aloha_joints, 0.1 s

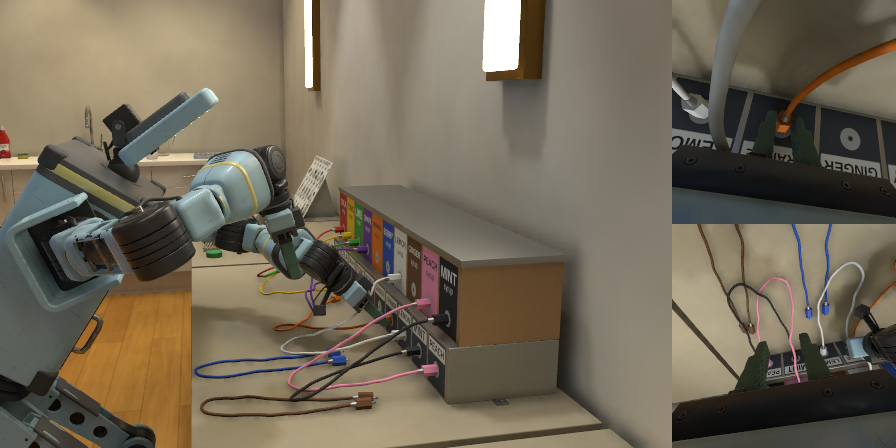R joints 146 64 -88 119 -83 95 -125, 475 -300 233, 27 1 -96, -1 100 1, 38. L joints 112 -13 -87 49 36 -70 72, 706 -100 50, 70 3 -71, -2 100 2, 19. Torso joints 307. Base. Camera 309 -1543 557, 19 96 -19, 98 -20 -1
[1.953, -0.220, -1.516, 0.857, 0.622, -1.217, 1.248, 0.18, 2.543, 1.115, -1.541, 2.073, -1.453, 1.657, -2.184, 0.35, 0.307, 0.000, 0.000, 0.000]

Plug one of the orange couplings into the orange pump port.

[1.946, -0.242, -1.515, 0.767, 0.608, -1.129, 1.214, 0.00, 2.537, 1.111, -1.545, 2.059, -1.457, 1.652, -2.194, 0.35, 0.307, 0.000, 0.000, 0.000]
